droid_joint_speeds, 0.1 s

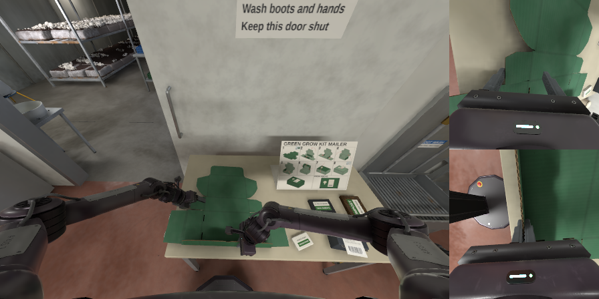R joints 45 40 -93 103 -49 -32 47, 310 -66 57, 1 23 -97, 100 -2 0, 3. L joints 54 44 -95 79 -30 1 118, 501 148 59, 20 -46 -86, -1 -88 47, 81. Torso joints 906. Base. Head 0 45. Camera 138 0 819, 71 0 -71, 0 -100 0

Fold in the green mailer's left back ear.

[0.02, -0.17, 0.00, -0.09, -0.19, -0.15, 0.18, 1.00, 0.09, -0.04, 0.00, 0.15, -0.17, -0.30, 0.11, 0.27, 0.000, 0.000, 0.000, 0.00, 0.00, 0.00]
